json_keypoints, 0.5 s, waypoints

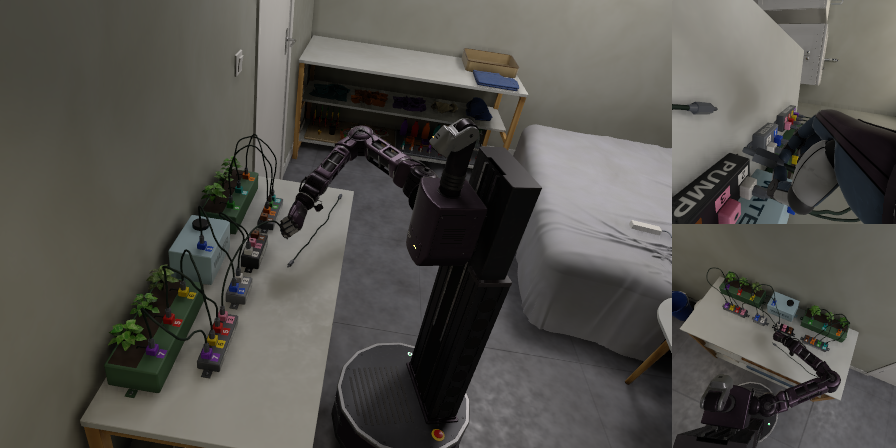R 504 -157 116, 75 4 -65, -5 100 0, 0, tips 15 27 90, 17 40 91, 5 38 53, -8 36 47, -18 35 42. Base. Camera 642 1143 1075, -19 -80 -57, -98 15 12
{"arm": {"points": [413.8, -161.9, 195.1, 504.9, -167.1, 116.4, 503.9, -147.1, 116.5], "thumb": [14.5, 26.8, 90.2], "index": [16.5, 40.4, 91.1], "middle": [5.3, 38.1, 52.7], "ring": [-8.5, 36.1, 47.0], "little": [-18.2, 35.2, 42.3]}, "base": [0.0, 0.0, 0.000]}

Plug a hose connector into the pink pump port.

{"arm": {"points": [438.1, -167.0, 178.5, 548.9, -189.2, 137.0, 551.1, -169.4, 137.1], "thumb": [16.5, 44.2, 81.2], "index": [20.5, 24.4, 78.1], "middle": [5.3, 37.4, 53.3], "ring": [-9.0, 35.6, 46.6], "little": [-17.8, 34.8, 42.6]}, "base": [-0.2, 0.5, 0.000]}
